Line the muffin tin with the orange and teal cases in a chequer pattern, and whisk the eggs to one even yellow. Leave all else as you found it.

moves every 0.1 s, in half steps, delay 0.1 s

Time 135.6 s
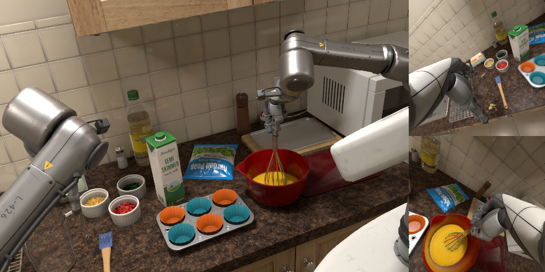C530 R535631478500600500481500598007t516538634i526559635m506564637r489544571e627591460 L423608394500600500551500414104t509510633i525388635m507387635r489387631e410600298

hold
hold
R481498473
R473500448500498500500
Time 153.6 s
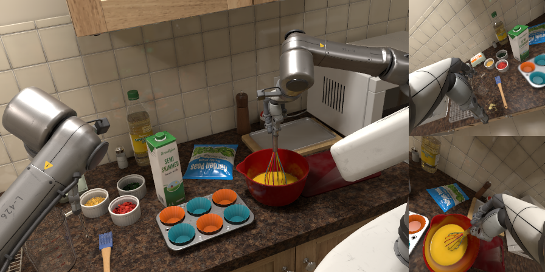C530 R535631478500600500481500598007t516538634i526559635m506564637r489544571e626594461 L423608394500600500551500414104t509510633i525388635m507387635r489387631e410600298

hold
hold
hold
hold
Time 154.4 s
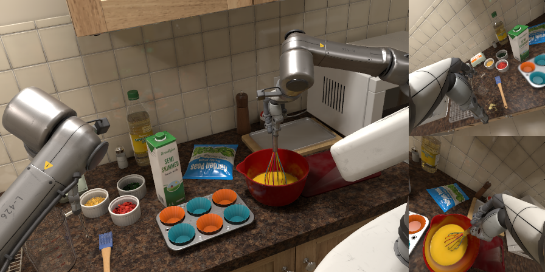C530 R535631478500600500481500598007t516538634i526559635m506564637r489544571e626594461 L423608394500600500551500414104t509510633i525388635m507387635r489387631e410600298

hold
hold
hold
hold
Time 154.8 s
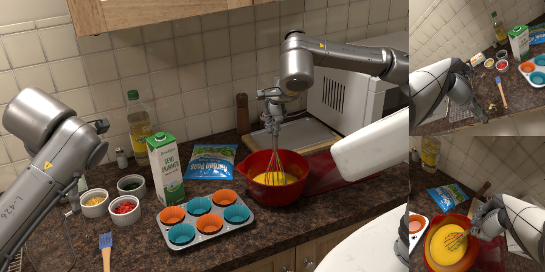C530 R535631478500600500481500598007t516538634i526559635m506564637r489544571e626594461 L423608394500600500551500414104t509510633i525388635m507387635r489387631e410600298

hold
hold
hold
hold
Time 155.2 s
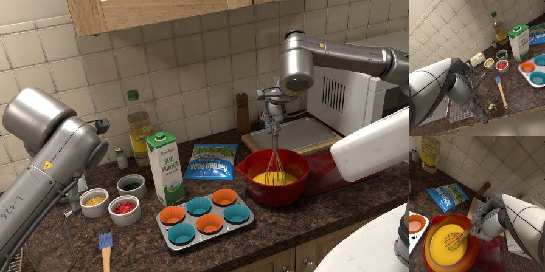C530 R535631478500600500481500598007t516538634i526559635m506564637r489544571e626594461 L423608394500600500551500414104t509510633i525388635m507387635r489387631e410600298

hold
hold
hold
hold
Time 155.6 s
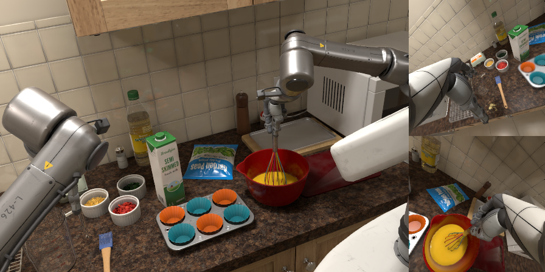C530 R535631478500600500481500598007t516538634i526559635m506564637r489544571e626594461 L423608394500600500551500414104t509510633i525388635m507387635r489387631e410600298

hold
hold
hold
hold
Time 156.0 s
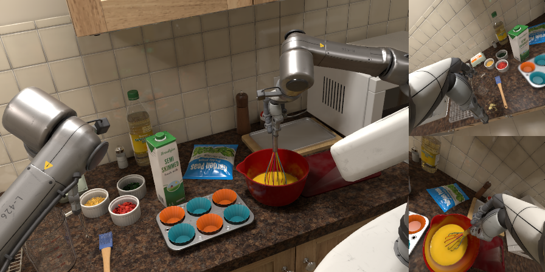C530 R535631478500600500481500598007t516538634i526559635m506564637r489544571e626594461 L423608394500600500551500414104t509510633i525388635m507387635r489387631e410600298

hold
hold
hold
R512496503498500506500
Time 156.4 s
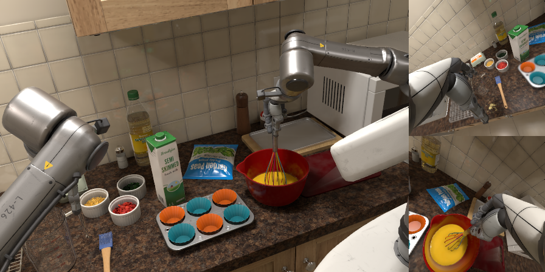C530 R535631478500600500481500598007t516538634i526559635m506564637r489544571e626594461 L423608394500600500551500414104t509510633i525388635m507387635r489387631e410600298

R526494507495500514500
R543496512491500524500
R555502517488502531500
R559508519486502535500
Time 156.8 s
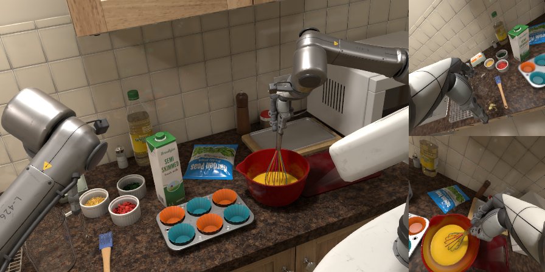C530 R541631480485599494481503598007t516538634i526559635m506564637r489544571e640597457 L423608394500600500551500414104t509510633i525388635m507387635r489387631e410600298

R559514519486502537500
R557520519486502537500
R555526519486502537500
R553532517486500537500
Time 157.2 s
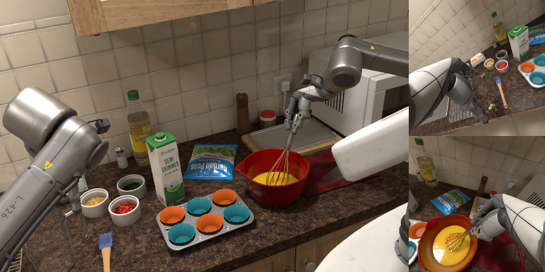C530 R550634484464592486481507598007t516538634i526559635m506564637r489544571e656601449 L424608394500600500551500414104t509510633i525388635m507387635r489387631e410600298

R553538517484500537500
R549542517486502537500
R545544514486502535500
R536540510489502527500
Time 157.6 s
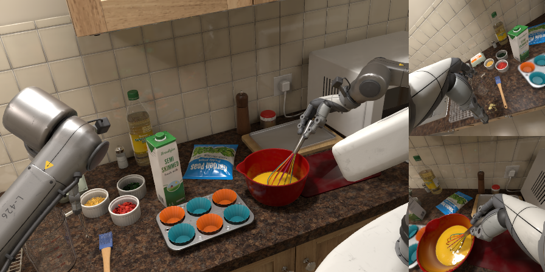C530 R560641487441578478479511597007t516538634i526559635m506564637r489544571e672603437 L424608394500600500551500414104t509510633i525388635m507387635r489387631e410600298

R524532507493502520500
R512518503
R504506498498500504500
hold
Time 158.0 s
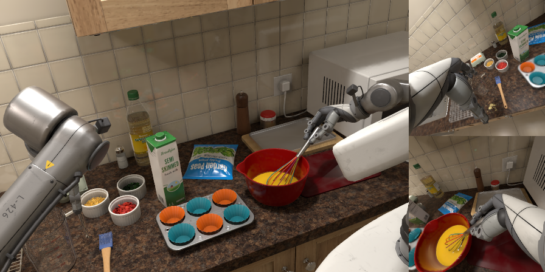C530 R564647489432569475478514597007t516538634i526559635m506564637r489544571e678604431 L424608394500600500551500414104t509510633i525388635m507387635r489387631e410600299

hold
hold
hold
R498498498
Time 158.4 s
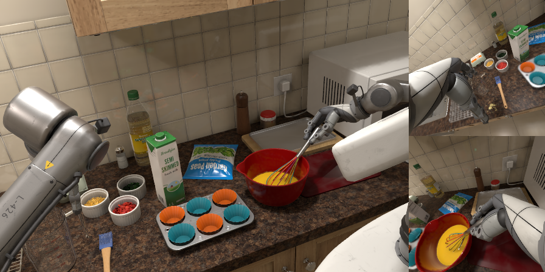C530 R564647489432569475478514597007t516538634i526559635m506564637r489544571e678604431 L424608394500600500551500414104t509510633i525388635m507387635r489387631e410600299

R498500498
hold
hold
hold
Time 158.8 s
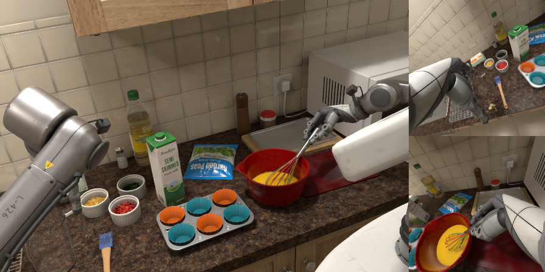C530 R563647489432569475478514597007t516538634i526559635m506564637r489544571e678604431 L424608394500600500551500414104t509510633i525388635m507387635r489387631e410600299

hold
Rt500501500i499500500m500495498
Ri499500500m500498499
Rt500500499i500501500m500501500
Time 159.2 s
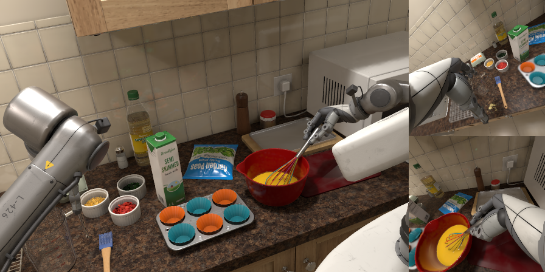C530 R563647489432569474478514597009t516537634i525560635m506564637r489544571e678604431 L424608394500600500551500414104t509510633i525388635m507387635r489387631e410600299

Rt500500499
Ri501501500m500501500
Rt500499500i500501500m500501500
Rt499497501i500504500m500503500
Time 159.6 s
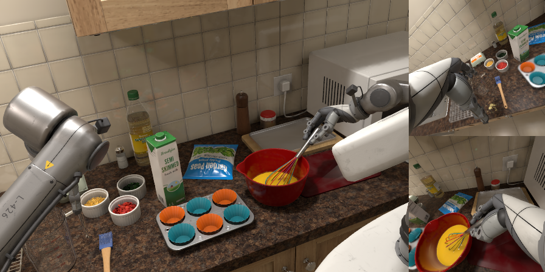C530 R563647489432569475478514597011t516536634i526561635m506566638r489544571e678604431 L424608394500600500551500414104t509510633i525388635m507387635r489387631e410600299

Rt499494500i500508500m500508498
Rt499491500i500511500m500509498
Rt498489499i500512500m500509498
Rt498489500i500512500m500509499
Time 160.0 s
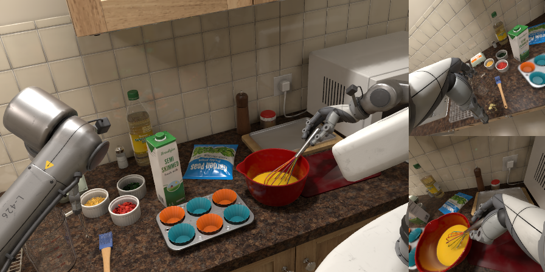C530 R563647489432569475478514597027t515529634i526570635m506574636r489544571e678604431 L424608394500600500551500414104t509510633i525388635m507387635r489387631e410600299

Rt498489500i500512500m500509500
Rt498489500i500511500m501510500
Rt498489500i500511500m501510500
Rt499493500i500507500
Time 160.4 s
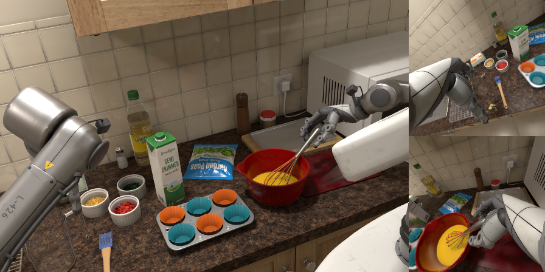C530 R563647489432569475478514597054t513515634i526585635m507586635r489544571e678604431 L424608394500600500551500414104t509510633i525388635m507387635r489387631e410600299

Rt500498500
hold
hold
hold
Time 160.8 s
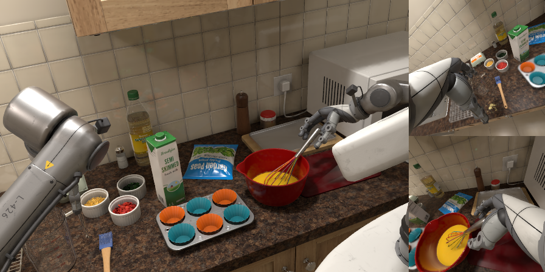C530 R563647489432569475478514597063t512511634i526590635m507591635r489544571e678604431 L424608394500600500551500414104t509510633i525388635m507387635r489387631e410600299

hold
R502494498
R512484503
R528472507
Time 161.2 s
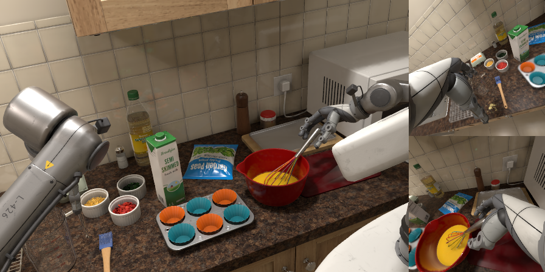C530 R564646489432569474478514597063t512511634i526590635m507591635r489544571e678604431 L424608394500600500551500414104t509510633i525388635m507387635r489387631e410600299

R545456512
R557440517
R557426519
R551420519
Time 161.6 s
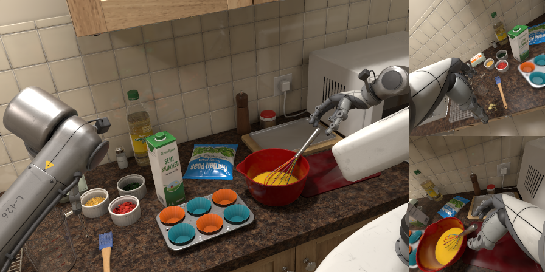C530 R575635493432569475478514597063t512511634i526590635m507591635r489544571e681596424 L424608394500600500551500414104t509510633i525388635m507387635r489387631e410600299

R543416514
R536418510
R526432505
R516454503
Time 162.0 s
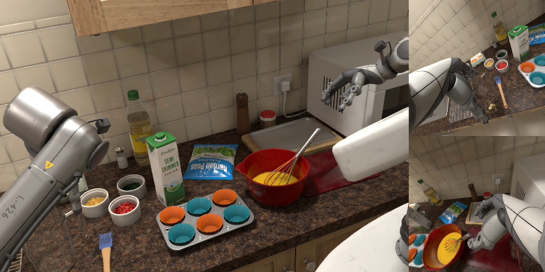C530 R582619496432569475478514597063t512511634i526590635m507591635r489544571e682590421 L424608394500600500551500414104t509510633i525388635m507387635r489387631e410600299

R506476500
R502492498
hold
hold
